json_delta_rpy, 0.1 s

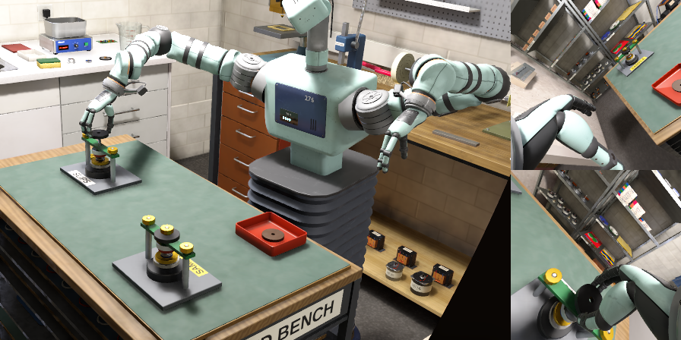R 563 -346 153, 2 -1 -100, 99 -13 2, 46, tips 12 11 104, 20 69 106, 5 70 105. L 397 459 282, 0 0 -100, -100 0 0, 81, tips 13 10 103, 18 -89 104, 3 -90 105. Camera 1547 996 767, -72 -57 -40, -64 76 7

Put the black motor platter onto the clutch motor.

{"right": {"position": {"x": 0.0, "y": -0.1, "z": -1.2}, "grip": 0.39}}
